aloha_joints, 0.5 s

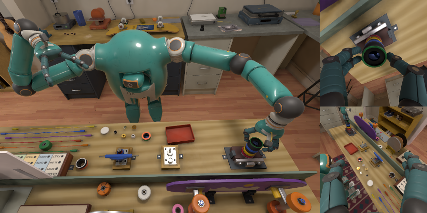R joints 44 74 56 143 -59 97 -65, 278 -239 1214, 61 59 -53, 74 -67 10, 126, tips 0 -75 146, 12 74 147, -12 74 147. L joints 76 77 -48 66 -94 97 -122, 543 498 942, -1 1 -100, -63 -78 0, 55, tips 0 37 145, 12 -35 146, -12 -35 146. Torso joints 445. Base. Camera 808 72 1543, -67 5 -74, 12 99 -4
[1.334, 1.338, -0.837, 1.148, -1.638, 1.686, -2.137, 0.43, 0.000, 0.037, 0.145, 0.012, -0.035, 0.146, -0.012, -0.035, 0.146, 0.764, 1.286, 0.973, 2.489, -1.035, 1.694, -1.129, 1.00, 0.000, -0.075, 0.146, 0.012, 0.074, 0.147, -0.012, 0.074, 0.147, 0.445, 0.000, 0.000, 0.000]

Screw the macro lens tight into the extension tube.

[1.325, 1.333, -0.819, 1.150, -1.648, 1.692, -1.111, 0.46, 0.000, 0.037, 0.145, 0.012, -0.037, 0.146, -0.012, -0.036, 0.146, 0.765, 1.286, 0.973, 2.489, -1.034, 1.694, -1.128, 1.00, 0.000, -0.075, 0.146, 0.012, 0.074, 0.147, -0.012, 0.074, 0.147, 0.445, 0.000, 0.000, 0.000]
